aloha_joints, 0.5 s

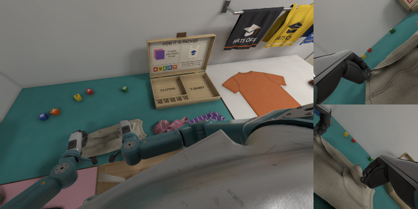R joints 28 10 -80 95 -32 -85 88, 401 4 825, 33 -3 -94, 94 -10 33, 0, tips 16 42 122, 20 56 125, 4 53 123. L joints 28 48 -75 101 -39 -48 102, 460 214 813, 45 -4 -89, -89 9 -45, 0, tips 16 -43 122, 21 -56 124, 4 -55 124. Torso joints 380. Base. Head -26 56. Camera 109 -32 1425, 51 -25 -83, -44 -90 0
[0.488, 0.836, -1.315, 1.764, -0.674, -0.843, 1.774, 0.00, 0.016, -0.043, 0.122, 0.021, -0.056, 0.124, 0.004, -0.055, 0.124, 0.483, 0.175, -1.396, 1.654, -0.551, -1.484, 1.532, 0.00, 0.016, 0.042, 0.122, 0.020, 0.056, 0.125, 0.004, 0.053, 0.123, 0.380, 0.000, 0.000, 0.000, -0.460, 0.972]

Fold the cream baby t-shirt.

[0.446, 0.812, -1.303, 1.712, -0.804, -0.838, 1.858, 0.00, 0.017, -0.053, 0.118, 0.021, -0.047, 0.121, 0.004, -0.053, 0.123, 0.458, 0.164, -1.424, 1.583, -0.622, -1.447, 1.598, 0.00, 0.017, 0.054, 0.118, 0.020, 0.046, 0.121, 0.005, 0.053, 0.122, 0.380, 0.000, 0.000, 0.000, -0.458, 0.973]
